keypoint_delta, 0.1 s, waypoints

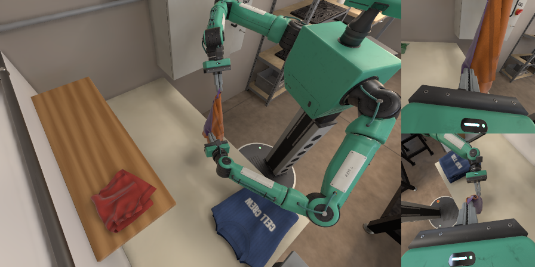R 112 564 655, 18 79 -58, -96 0 -29, 3. L 93 781 550, -24 22 94, 97 1 25, 2. Base. Camera 1776, 4 81 58, 100 -5 0

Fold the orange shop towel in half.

R499500500497500500506500502 L523493482488501498497501499 B500500500
